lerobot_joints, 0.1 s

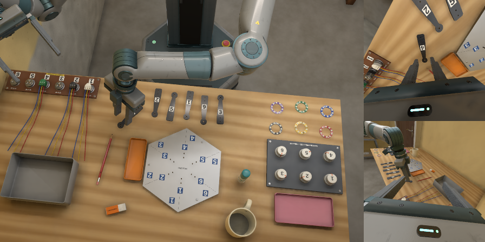R joints 13 43 39 117 95 -94 152, 521 -446 234, 66 63 -41, 71 -71 5, 128. L joints 78 -6 -83 80 -114 85 -136, 599 -219 44, 20 -17 -97, 65 76 0, 40. Torso joints 632. Camera 1017 -7 1108, -36 -1 -93, -3 100 0
{"right_j1.pos": 13.4, "right_j2.pos": 43.4, "right_j3.pos": 39.2, "right_j4.pos": 117.4, "right_j5.pos": 94.6, "right_j6.pos": -94.3, "right_j7.pos": 152.4, "right_grip.pos": 100, "left_j1.pos": 78.4, "left_j2.pos": -6.5, "left_j3.pos": -82.7, "left_j4.pos": 80.1, "left_j5.pos": -113.7, "left_j6.pos": 85.4, "left_j7.pos": -136.0, "left_grip.pos": 31, "t1.pos": 632.3}

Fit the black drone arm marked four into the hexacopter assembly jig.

{"right_j1.pos": 13.3, "right_j2.pos": 43.3, "right_j3.pos": 39.2, "right_j4.pos": 117.4, "right_j5.pos": 94.6, "right_j6.pos": -94.3, "right_j7.pos": 152.3, "right_grip.pos": 100, "left_j1.pos": 76.7, "left_j2.pos": -6.4, "left_j3.pos": -82.8, "left_j4.pos": 79.9, "left_j5.pos": -115.2, "left_j6.pos": 85.1, "left_j7.pos": -136.3, "left_grip.pos": 31, "t1.pos": 632.8}
